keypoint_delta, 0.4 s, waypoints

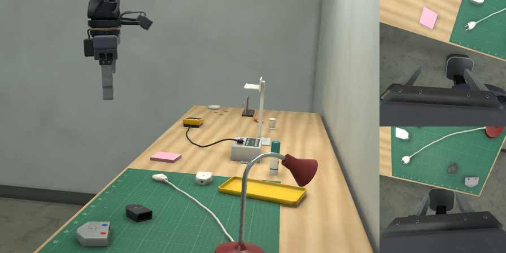R -170 159 1127, 6 100 1, 14 0 -99, 66. L -220 150 1478, 0 100 0, 3 0 -100, 110. Camera 422, 1 20 98, 100 -4 0

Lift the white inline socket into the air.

R557566540512492512568493553 L500500500
